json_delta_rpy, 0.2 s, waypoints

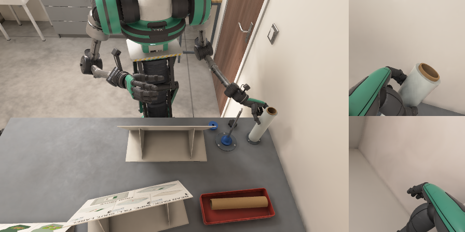R 449 -79 488, 36 93 11, 84 -38 39, 96, tips 15 -12 123, 21 106 124, 4 106 125, -13 107 122, -28 104 102. L 503 446 172, 90 7 -43, 7 -100 -1, 51, tips 15 -14 125, 24 -80 125, 6 -81 125, -10 -40 64, -21 -39 58. Base. Camera 954 -177 987, -57 19 -80, 26 96 4

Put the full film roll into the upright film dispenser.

{"right": {"position": {"x": -0.1, "y": 0.0, "z": 0.0}, "rotation": {"roll": -0.1, "pitch": 0.1, "yaw": 0.0}}, "left": {"position": {"x": 0.1, "y": 0.0, "z": 4.7}, "rotation": {"roll": 0.0, "pitch": 0.1, "yaw": 0.1}, "grip": 0.38, "thumb": {"thumb_x": 4.0, "thumb_y": -46.0, "thumb_z": -17.0}, "index": {"index_x": -2.0, "index_y": 26.0, "index_z": -6.0}, "middle": {"middle_x": -1.0, "middle_y": 25.0, "middle_z": -8.0}, "ring": {"ring_x": 0.0, "ring_y": 0.0, "ring_z": -3.0}, "little": {"little_x": 0.6, "little_y": 0.0, "little_z": -1.9}}, "base": {"forward": 0.1, "left": 0.0, "turn_left": 0.1}}
